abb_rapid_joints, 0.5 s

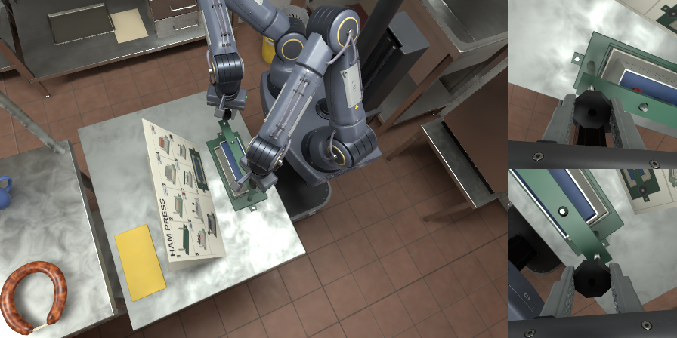R joints 23 48 75 118 -59 81 -158, 341 -67 215, 0 0 -100, 86 -51 0, 34. L joints -76 54 -90 124 42 58 160, 344 174 196, 0 0 -100, 27 -96 0, 35. Torso joints 577. Base. Camera 553 422 1102, -23 -30 -93, -91 40 10
T_ROB_R: MoveAbsJ [22.9,48.0,75.4,117.8,-58.5,81.2,-158.0], vmax, fine, tool0;
T_ROB_R: g_MoveTo 34.5;
T_ROB_L: MoveAbsJ [-75.7,54.2,-90.3,124.2,42.2,58.2,159.7], vmax, fine, tool0;
T_ROB_L: g_MoveTo 34.5;
Set_torso [576.6];
Set_base [0.0,0.0,0.0];

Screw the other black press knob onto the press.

T_ROB_R: MoveAbsJ [25.0,50.1,74.1,119.4,-61.9,79.8,-163.5], vmax, fine, tool0;
T_ROB_R: g_MoveTo 27.9;
T_ROB_L: MoveAbsJ [-75.6,54.1,-90.2,124.1,42.1,58.2,159.8], vmax, fine, tool0;
T_ROB_L: g_MoveTo 28.4;
Set_base [0.0,-0.1,0.0];
